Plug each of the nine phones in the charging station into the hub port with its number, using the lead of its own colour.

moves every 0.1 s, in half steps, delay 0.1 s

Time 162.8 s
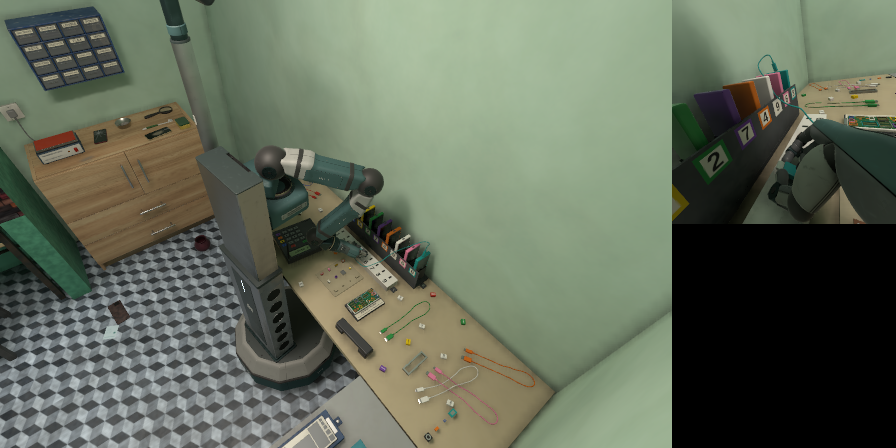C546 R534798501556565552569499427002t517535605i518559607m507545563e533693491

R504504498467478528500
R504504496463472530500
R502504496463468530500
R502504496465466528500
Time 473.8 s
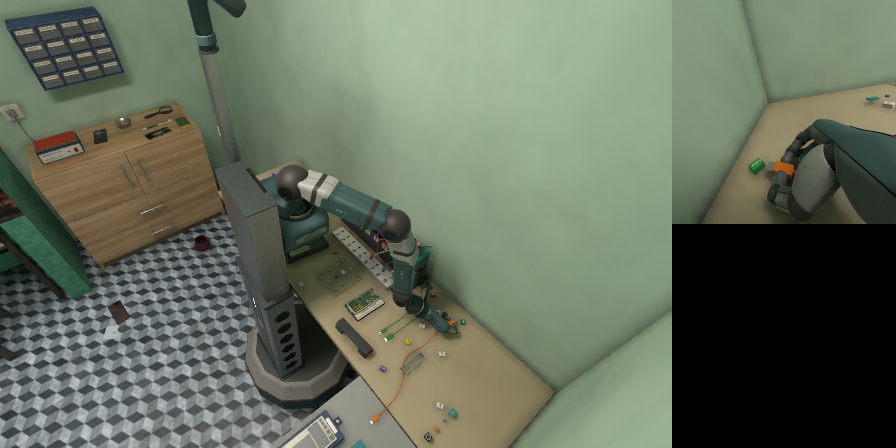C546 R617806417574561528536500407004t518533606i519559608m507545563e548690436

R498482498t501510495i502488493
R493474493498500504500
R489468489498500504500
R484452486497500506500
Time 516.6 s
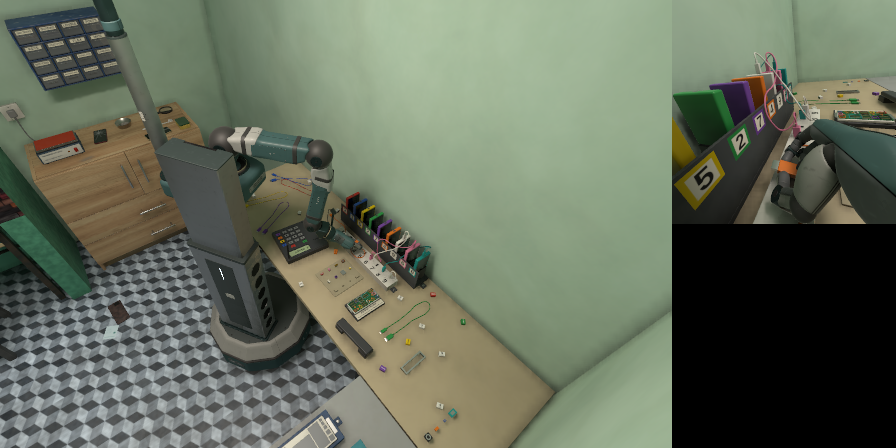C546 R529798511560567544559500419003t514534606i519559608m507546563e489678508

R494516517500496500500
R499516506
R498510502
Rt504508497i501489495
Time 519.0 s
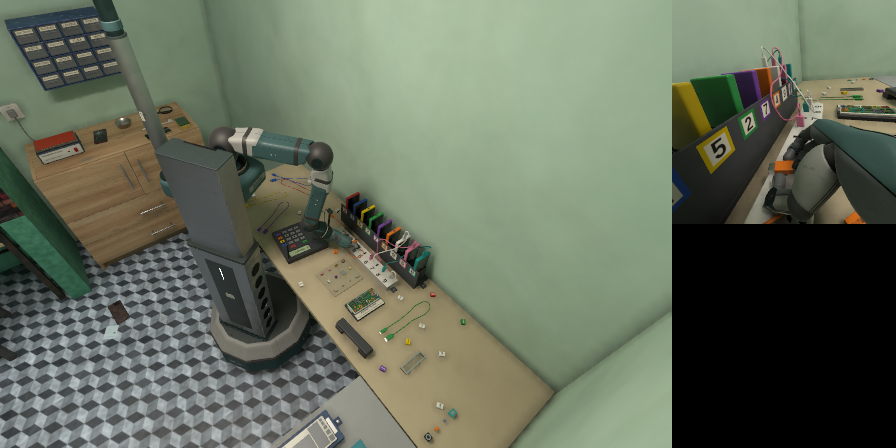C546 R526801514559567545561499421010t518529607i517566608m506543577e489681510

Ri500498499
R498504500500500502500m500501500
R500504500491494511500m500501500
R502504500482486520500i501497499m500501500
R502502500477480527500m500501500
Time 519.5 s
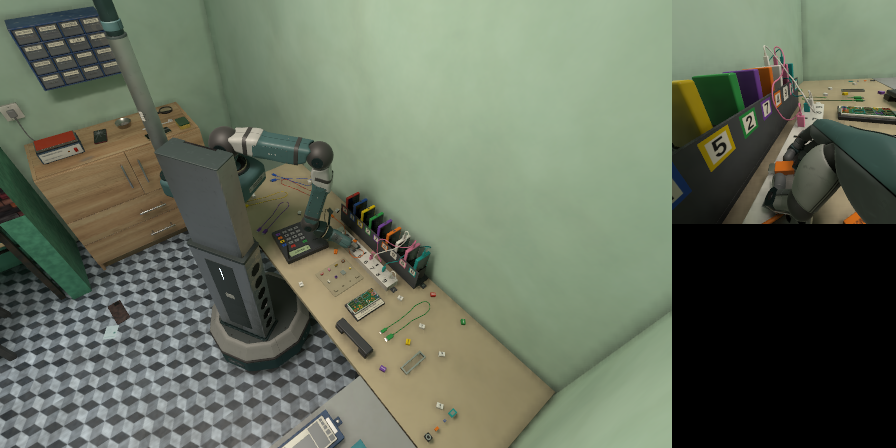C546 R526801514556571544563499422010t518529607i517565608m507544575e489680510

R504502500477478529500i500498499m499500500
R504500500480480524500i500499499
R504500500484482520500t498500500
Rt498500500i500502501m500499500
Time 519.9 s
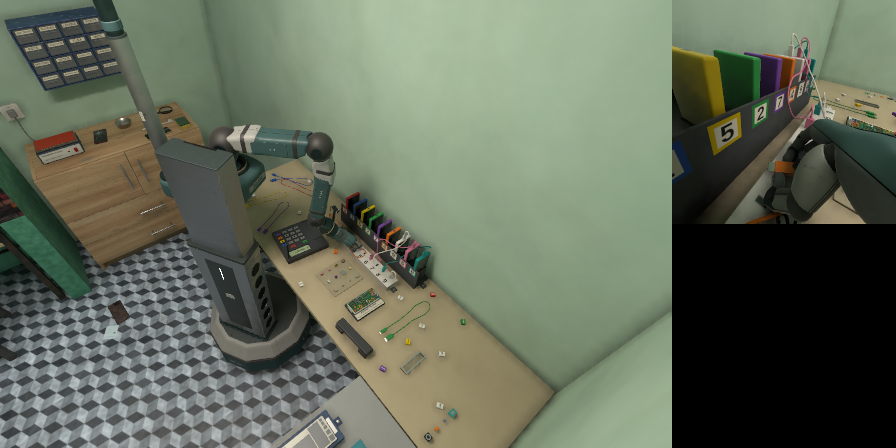C546 R526802513535586538574500432009t519529606i518563607m506544575e489671510

Rt497500500
Rm500499499
R500502500500500500500i499502501
hold
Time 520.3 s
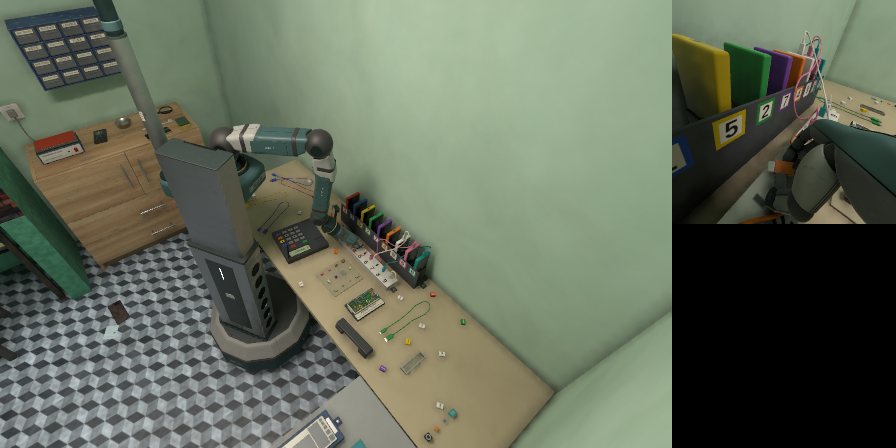C546 R526802513529589536577501436009t518529606i518564607m506544575e488669510

hold
R500508500t499503501i500498501
R500512500500500500500t500505500i500496500
hold
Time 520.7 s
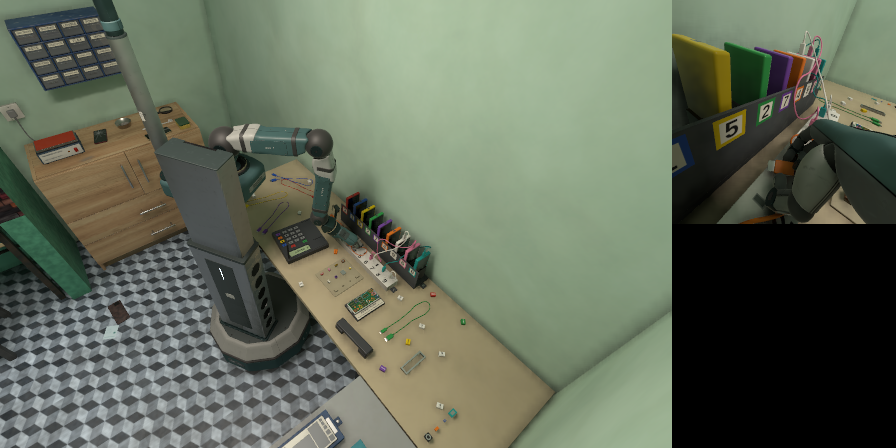C546 R526802513529589536577501436009t517529606i518564607m506543574e489669510

Rt500502500i500500501
Rt500505498i501494498m500500499
Rt501511495i502488495m500500497
Rt501516492i503484492
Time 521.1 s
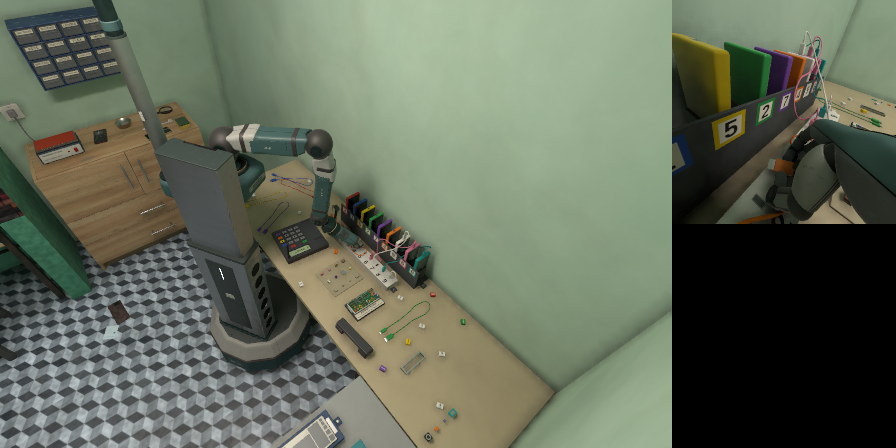C546 R526802513529589535577500436006t518532606i518563607m506543574e489669510

Rt501516492m500500497
Ri502486493m500500497
Rm500500497
R500508500502502498500m500500497
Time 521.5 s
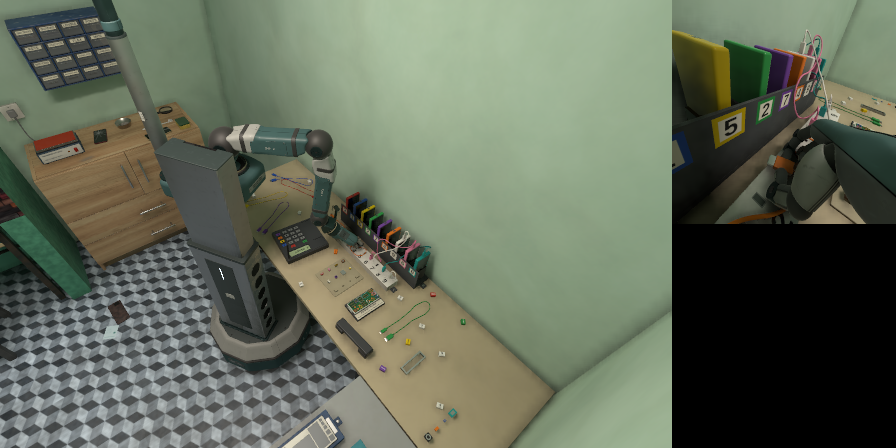C546 R526803513529589536577501436002t519535604i522560606m506543570e489669510

R498508500507510491500
R498506500515518486500i499485492m501500497
R498506500520522482500
R498506498522522478500m500500497
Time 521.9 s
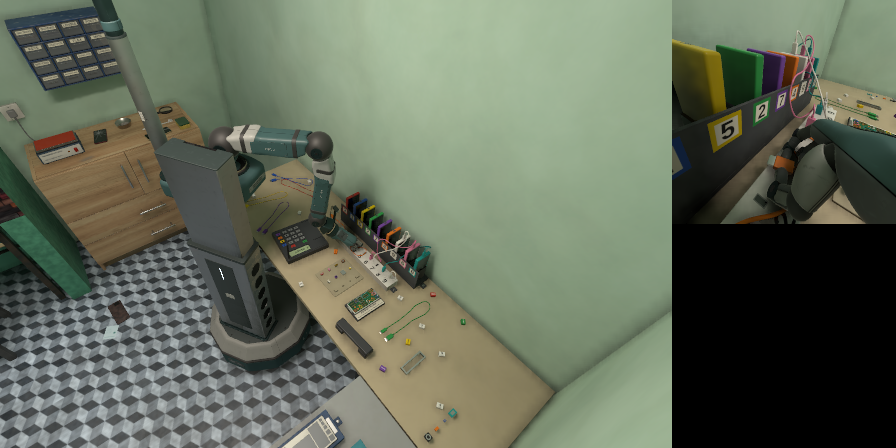C546 R526803513536585539573501431002t519535604i523560607m506543566e489671510

R498506498523522473500
R498506498521518474500t501515492i496485492m500501498
R498500498516512482500
R498494498511508489500
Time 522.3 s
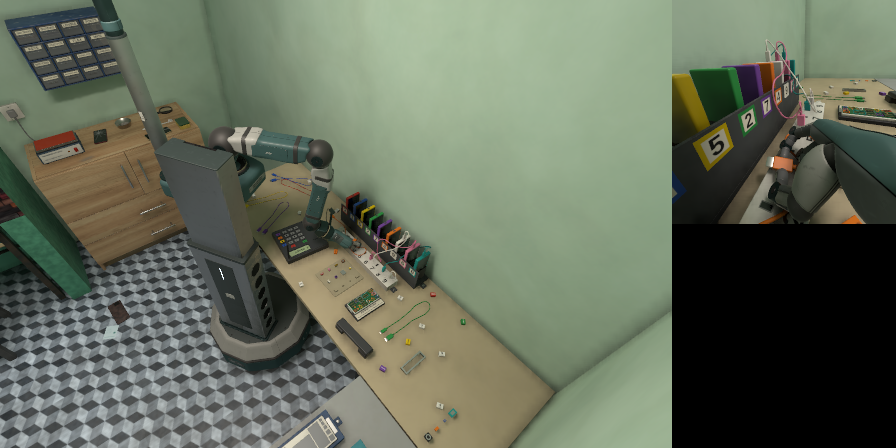C546 R526802513556570544562500421002t518535605i525560607m506544564e489680510

R498486500
R498480500t503516491i499484491m500501500
R500486500t503513494i499487494m500501499
Rt502508496i498491496
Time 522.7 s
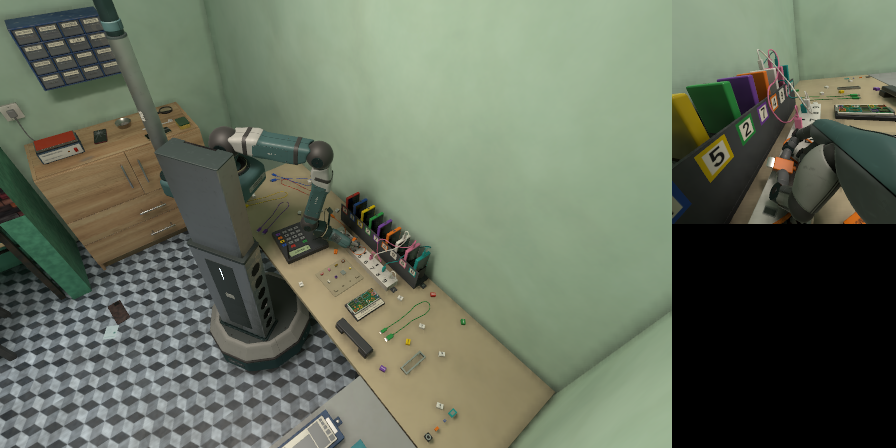C546 R526799513560566545559501419002t517535605i520560607m507545563e489679510

Rt502507497i499492497
hold
hold
hold
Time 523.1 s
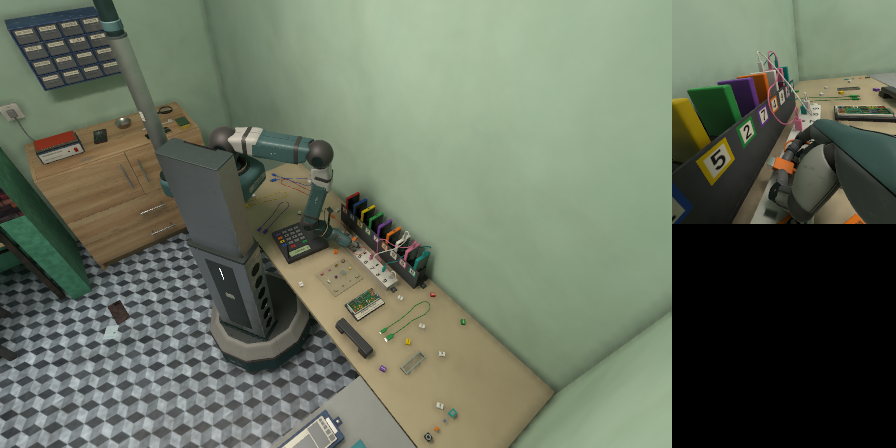C546 R526799513561566545559501419003t518535606i519560608m507545562e489679510

hold
R501488494490496505500
R503476488481490510500
R503478488471482515500
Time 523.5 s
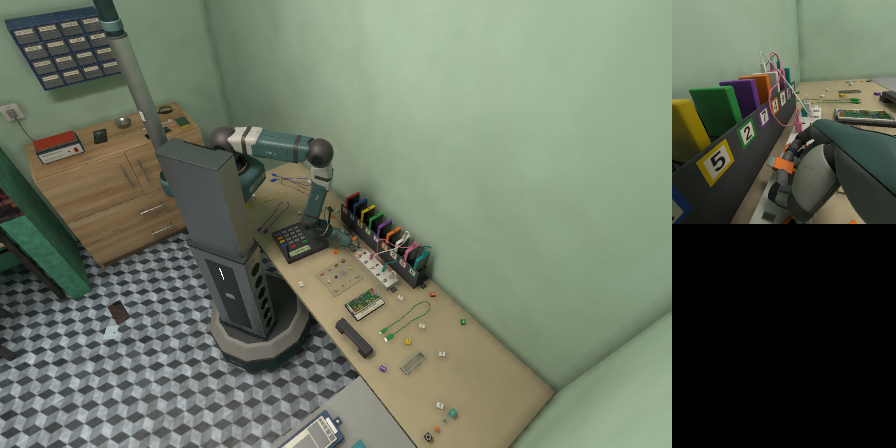C546 R526797512558569543561499421003t518534606i519560608m507545562e489677509

R503488492464474520500
R505494493460468522500t500507497i501491495m500500501
R505494493460466522500
R505494493462466522500
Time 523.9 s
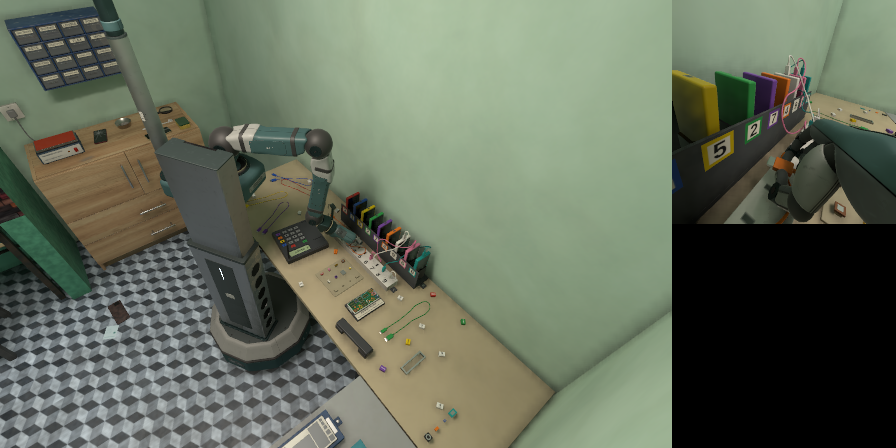C546 R526795510538587532576489436003t517534605i518560608m507545562e488667508

R503494494462464522500
R503494494464462522500
R505494493466460522500
R505494493466460522500
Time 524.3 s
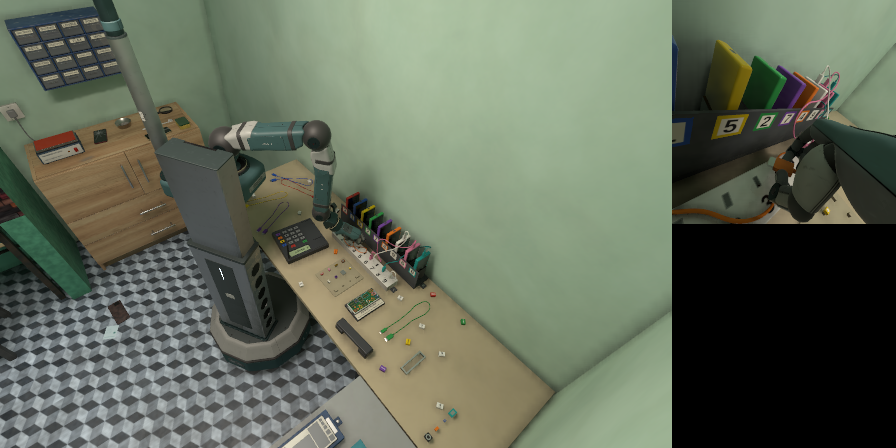C546 R526794508516598513592489463003t517534605i518560608m507545563e487659508

R503496494468458521500
R506496495467458513500
R508496495466456504500
R508498495465458494500
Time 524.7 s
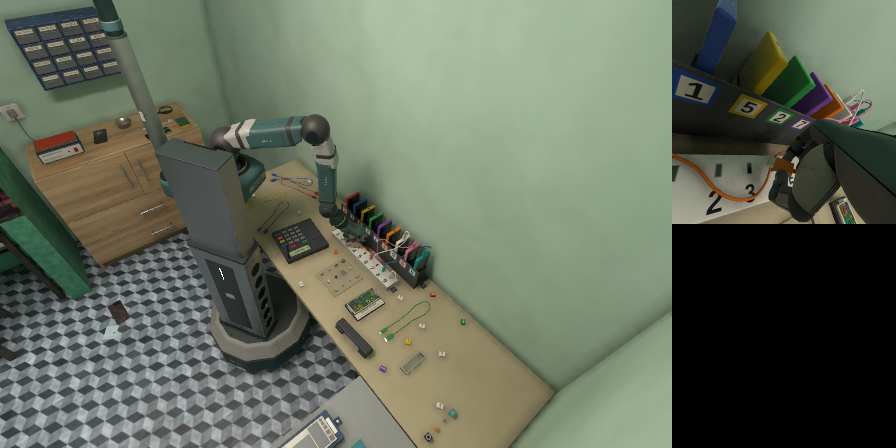C546 R527794505503600491600496495003t517534605i518560608m507545563e486654509

R508500497462460486500t499508497i502490494
R508502497462462482500t500510496i503488493
R508502497460464480500t500508497i502490494
R510500497458464480500t501510496i502489494
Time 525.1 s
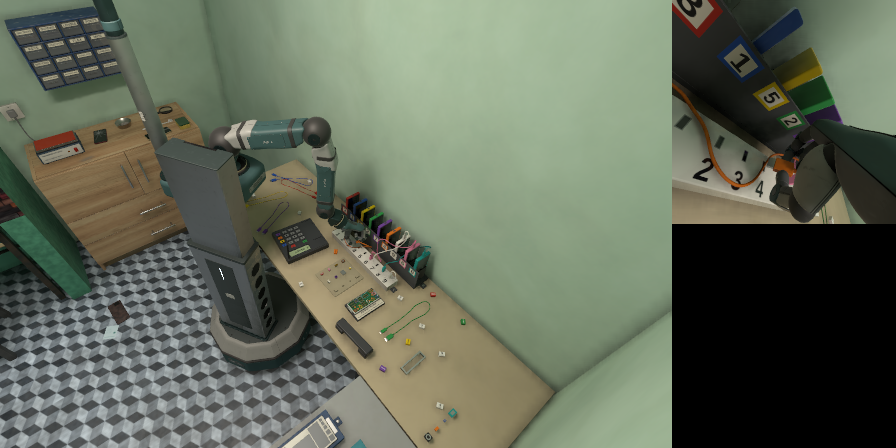C546 R529793504520592466596490527003t516534606i520559608m507545563e487657510

R508502497458466480500t501508496i500491495m500500499
R508502497458470480500t501507497i501492496
R508504499460474482500t501509496i501490494
R508510501471482489500t501508497i502491495
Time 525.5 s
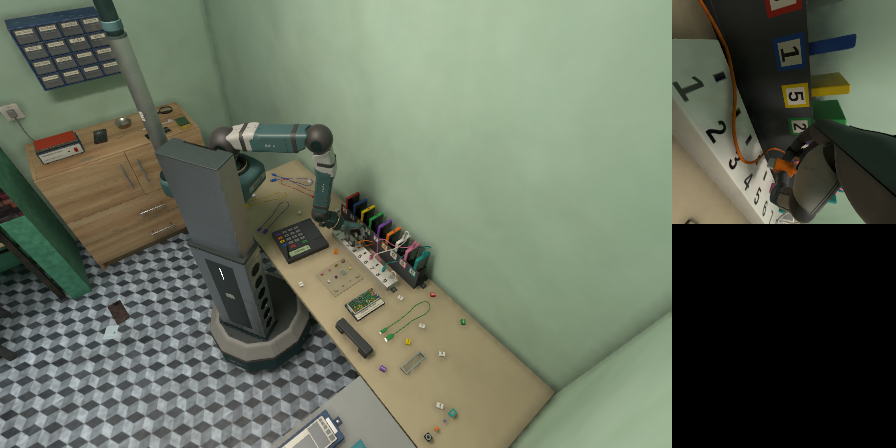C546 R532793502545571445583491555003t515534606i519559607m507545562e489667512

R506518503483490494500t501507497i501492495
R504514504494496497500
R502508502498498498500i501492496m500500501
hold
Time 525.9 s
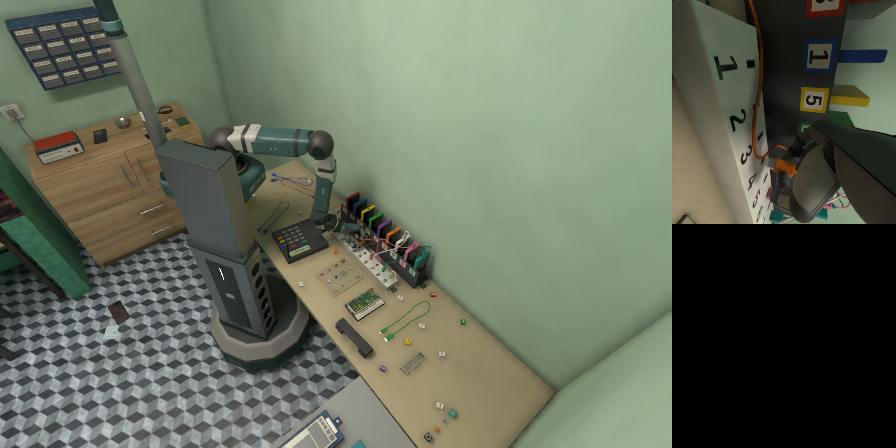C546 R534795502550565442579493560003t515534606i518559607m507545562e489672513

hold
hold
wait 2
R495502494504504500500
R493504489508508499500
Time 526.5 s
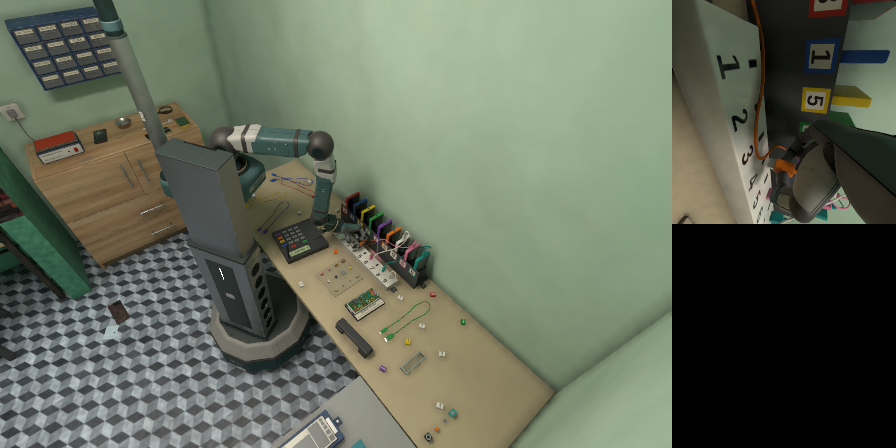C546 R534795502550565442579493560003t515534606i518559608m507545563e489672513

R493506491506506497500
R497506494
R498504500
R498502504
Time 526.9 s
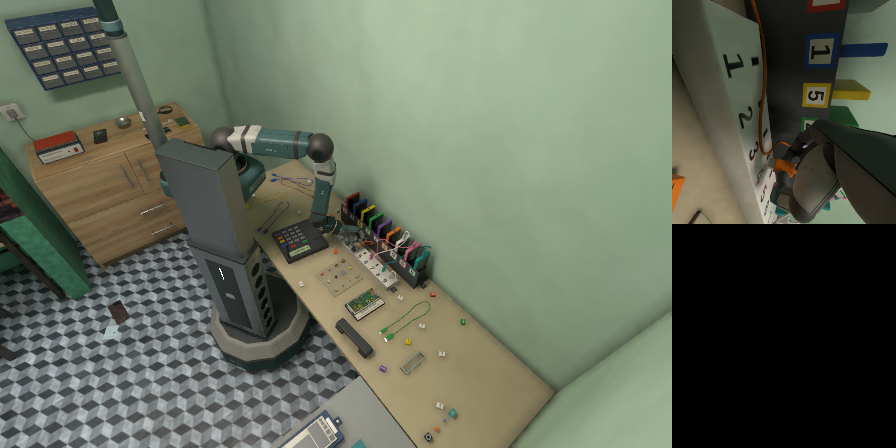C546 R532797501548566443582489557003t515534606i518559608m507545563e489674511

R499502508
R499502510500498500500
R499500512
R499500512500498502500
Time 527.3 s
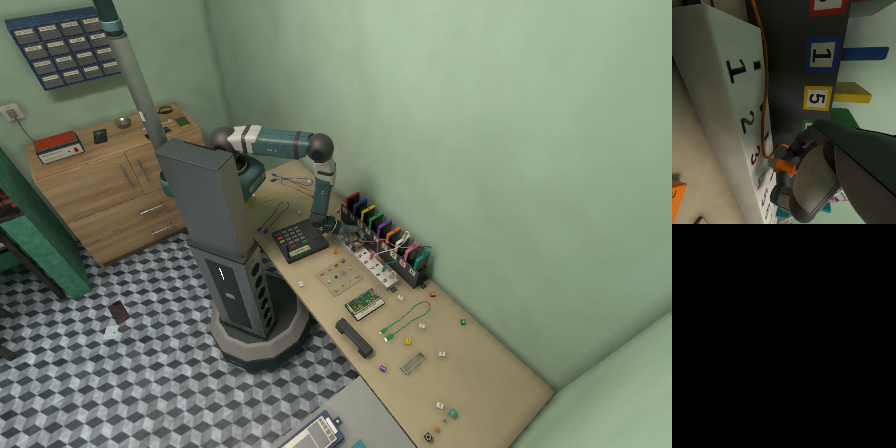C546 R532797502549566443581489558003t515534606i518559608m507545563e489674512

R501500512500498500500
R501500510500498500500
R499500506
hold
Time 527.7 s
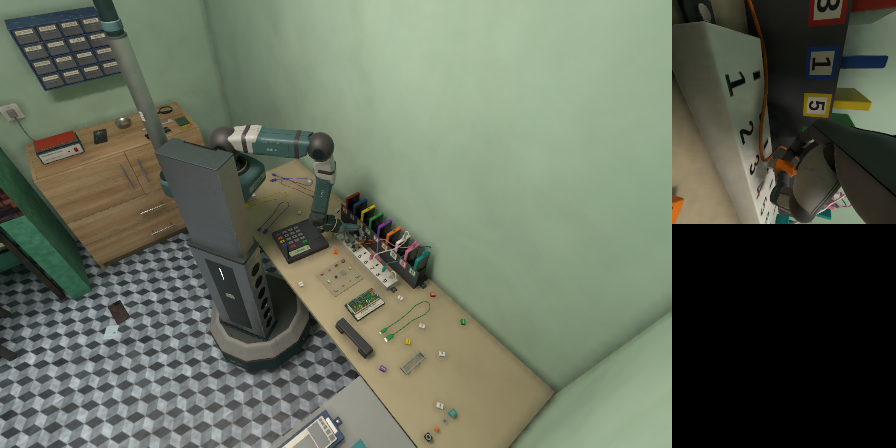C546 R532797504550567444580490559003t515534606i518559608m507545563e489674514

R500500498
R502500496
R501498494
R499498494500502500500
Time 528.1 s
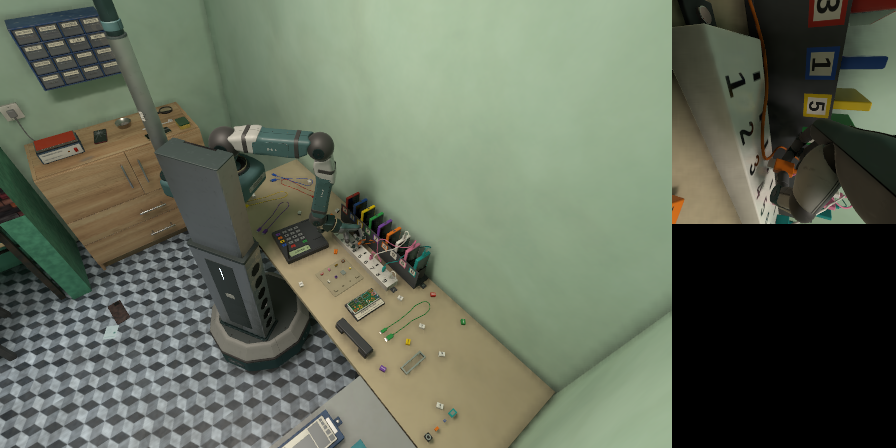C546 R532797504550567444580490559003t515534606i518559608m507545563e489674514

hold
hold
hold
R504498498496498498500
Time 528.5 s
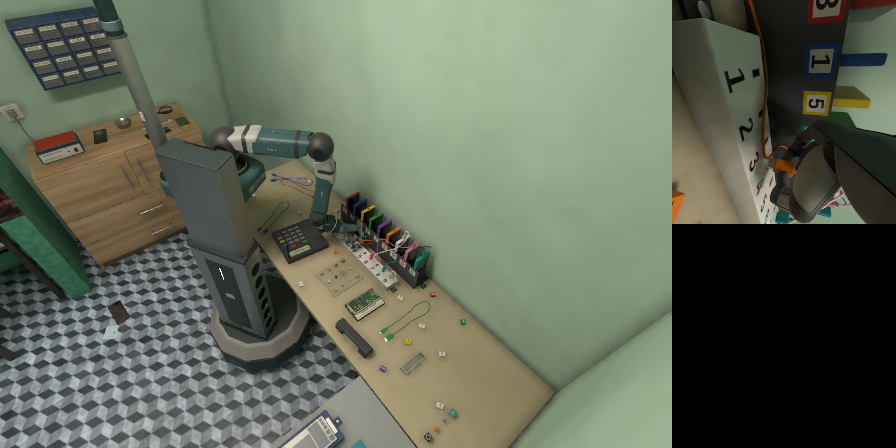C546 R532797504549567444580490558003t515534606i518559608m507545563e489674513

R508496495494496497500
R508498495494498497500
R506502497496498496500
R502504498
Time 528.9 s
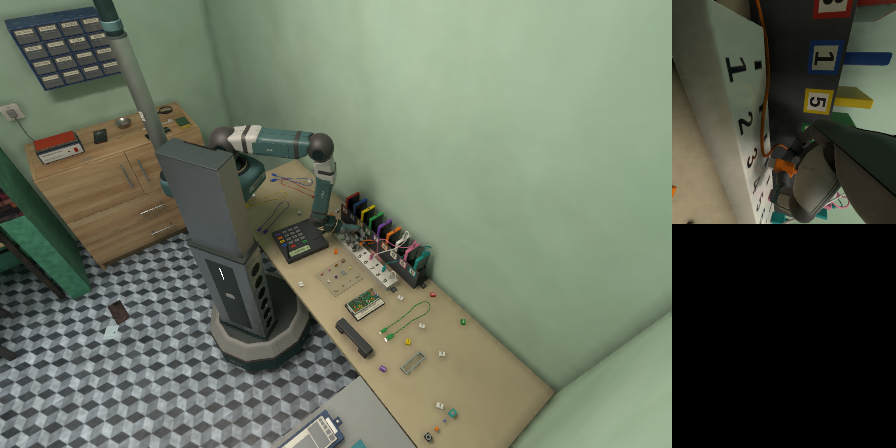C546 R534797503551563442579490560003t515534606i518559608m507545563e489674513

R500504500
R500504500
R498504500
R496502500
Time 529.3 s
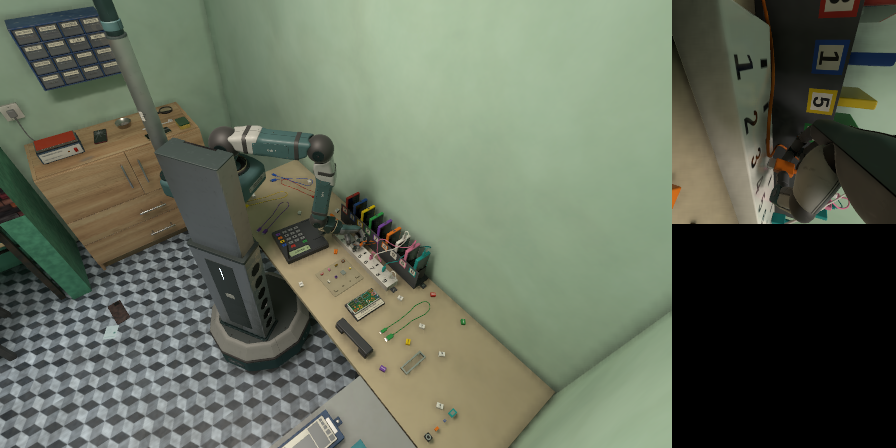C546 R534797503552563442579490560003t515534606i518560608m507545563e489676513

R494502503t501508497i502491495
R492502503t501510496i502489494
R492502503t501512495i502487493
Rt502513494i503486492
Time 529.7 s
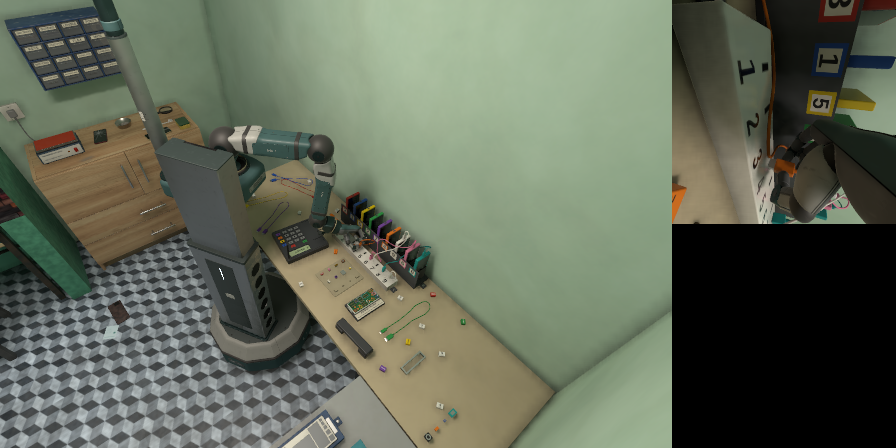C546 R533797503552563442579490561003t515534606i518560607m507545563e489676513

Rt502514492i503484490
Rt503516491i504483489
hold
hold
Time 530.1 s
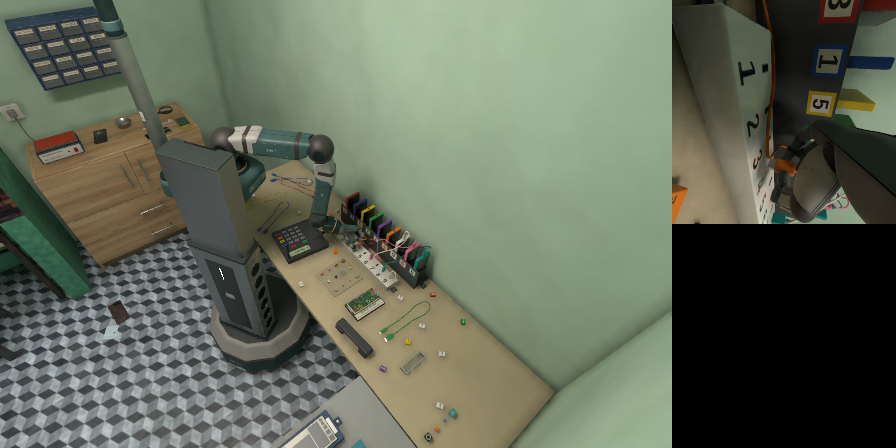C546 R533797503552563442579490561002t514535605i519560607m507545563e489676513

R496502500
hold
R496504502
R496506502
R496506502
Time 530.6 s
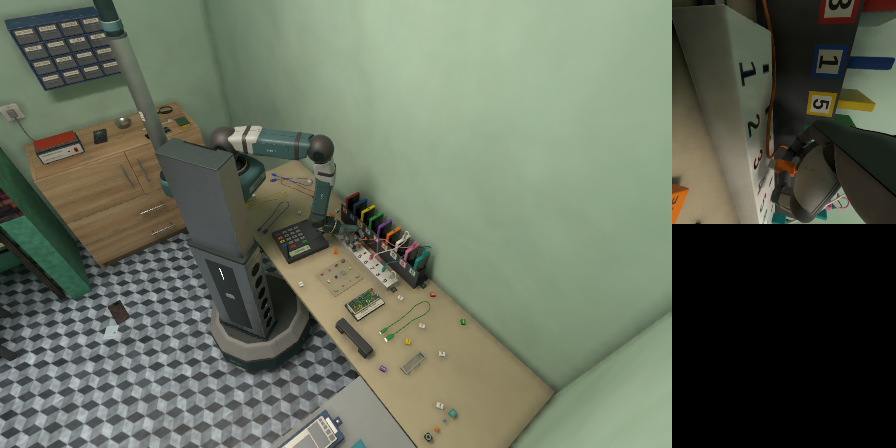C546 R533798503552563442579490561002t514535605i518560607m507545563e489676513

hold
hold
R496504500507504507500
R498504502513506513500
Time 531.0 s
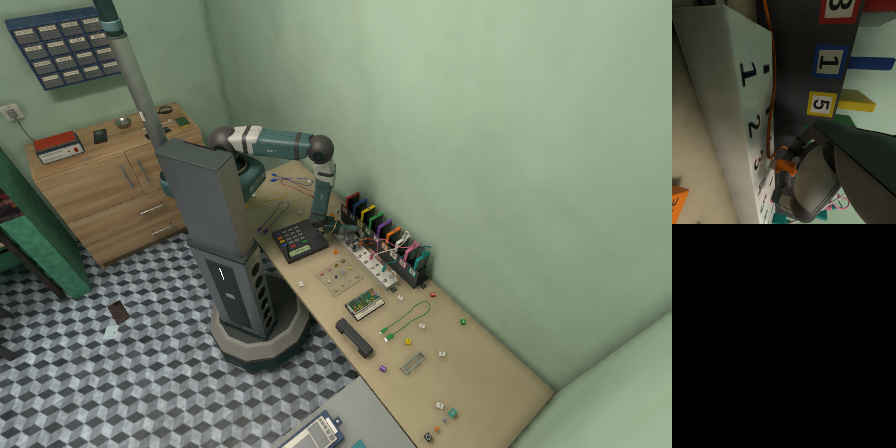C546 R533798503552563443579490560002t513535605i518560607m507545563e489676513

R498504502502502504500
R498504502489494493500
R498504502483490488500
R496506502485492490500
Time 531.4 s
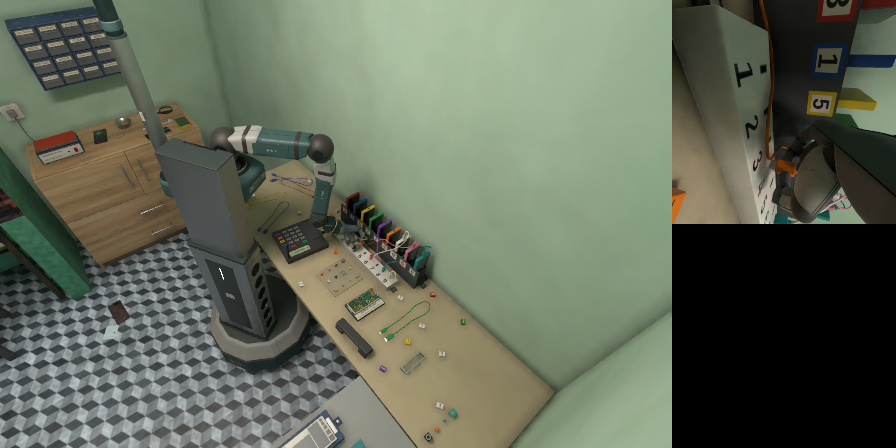C546 R533798503552563442579491561002t513535605i518559607m507545563e489675513

R498506502498498498500
R498506500509504507500
R498506500511506509500
R496508500507504507500
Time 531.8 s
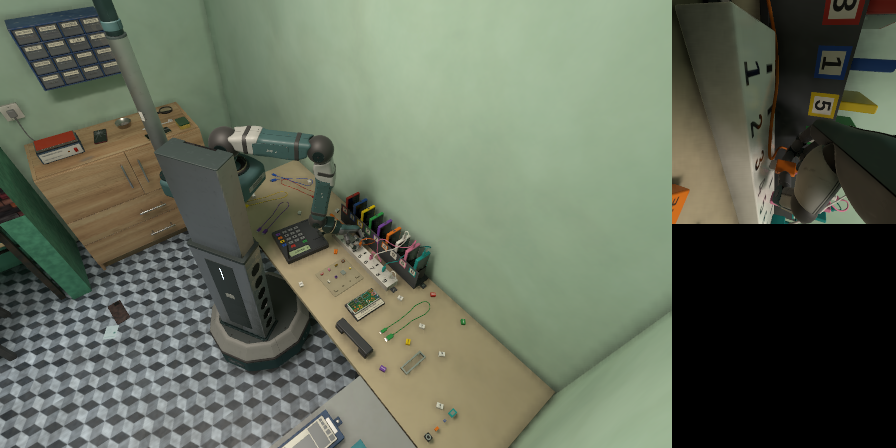C546 R533798503553562442579490561002t513535605i518559607m507545563e489677514

hold
hold
R496504500
R498502500502500502500
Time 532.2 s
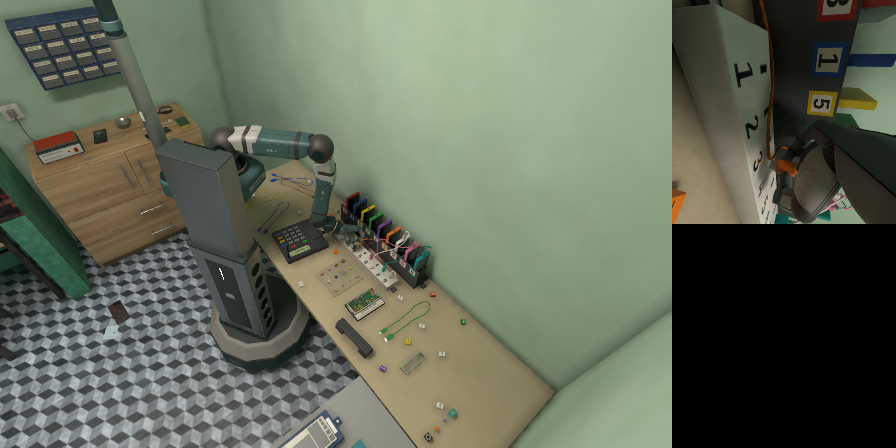C546 R533798503551565443579491560002t512535605i518559607m507545563e489675513

R498502500507504505500
R498500500509504507500
R498500502498498500500
R498502502487492491500
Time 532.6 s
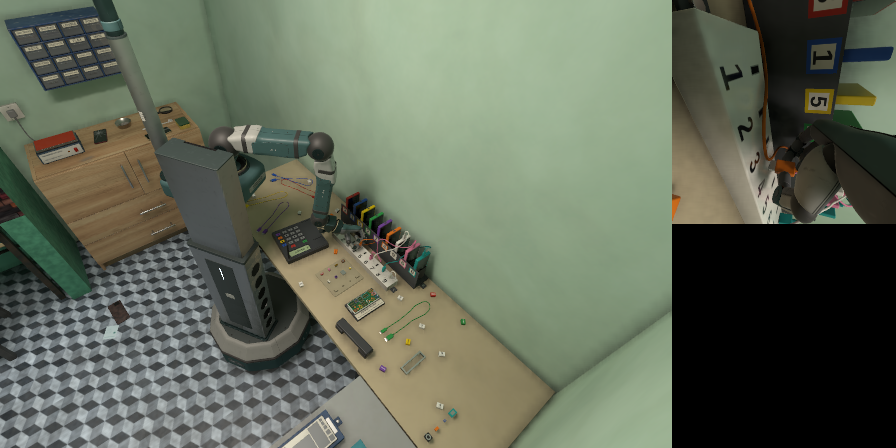C546 R533798503548568444581491558002t513535606i518559607m507545563e489673513

R498502502485492488500
R498504500489494491500
R498504500498498498500
R498504500504502504500
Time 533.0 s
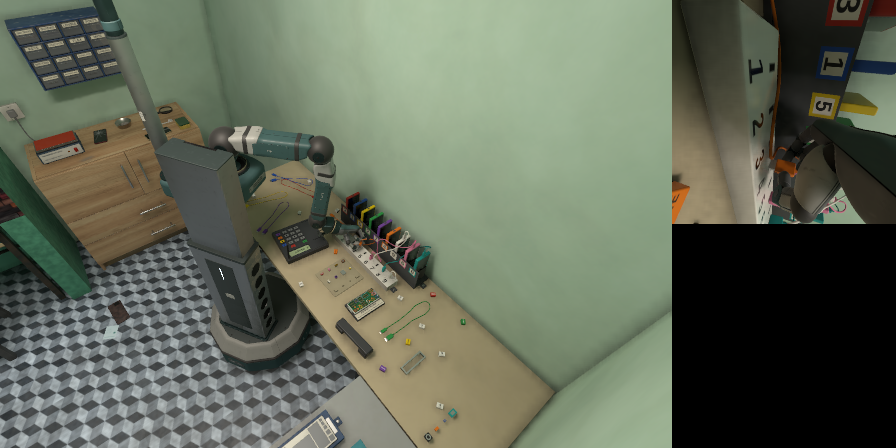C546 R533798503554560441578491562002t513535606i518559607m507545563e489677514

R498504500507502505500
hold
hold
R498502500500500500500
